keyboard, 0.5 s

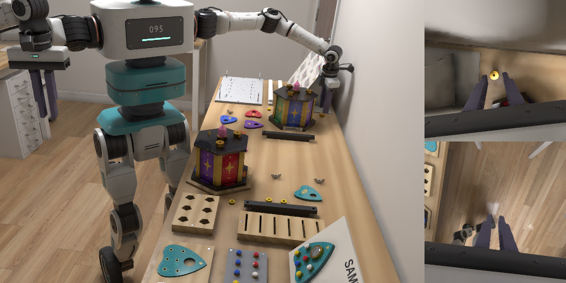R -406 396 900, 0 100 0, -100 0 -4, 16. L 525 632 1586, 7 98 19, 11 18 -98, 37. Base. Camera 683, 2 46 89, 100 -4 0

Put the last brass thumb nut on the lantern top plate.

L> f21 w7 x3
